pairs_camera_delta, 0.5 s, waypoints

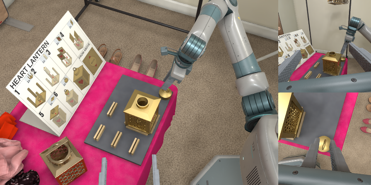R 109 -36 1297, -30 47 83, 26 -80 54, 27. L -27 193 876, -2 -79 62, 100 -7 -7, 128. Base. Camera 1150, 1 -56 -83

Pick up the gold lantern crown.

R: position x=+0 y=+22 z=+35 rotation rx=-0.1 ry=+4.8 rz=+6.9 | L: position x=+0 y=+0 z=+0 rotation rx=+0.0 ry=-0.1 rz=+0.1 | base forward=+0 left=+0 turn_left=+0.0
